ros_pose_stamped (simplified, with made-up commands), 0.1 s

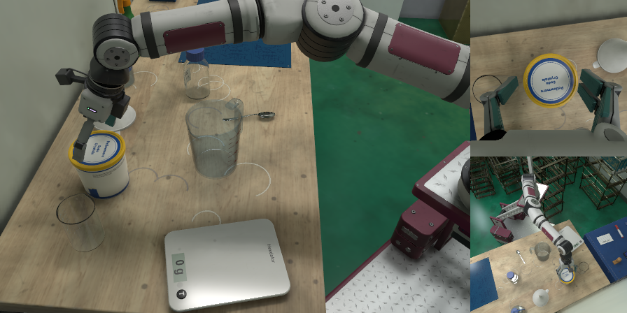R 755 -602 1044, 25 -31 -92, -79 -61 -1, 105. Camera 949 74 1631, -46 -54 -71, -76 64 0
pose: {position: {x: 0.7554, y: -0.6024, z: 1.0440}, orientation: {x: 0.878, y: -0.434, z: 0.183, w: 0.084}}
gripper: {position: 0.1054}

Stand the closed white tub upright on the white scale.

pose: {position: {x: 0.7557, y: -0.6025, z: 1.0445}, orientation: {x: 0.878, y: -0.434, z: 0.183, w: 0.083}}
gripper: {position: 0.1200}
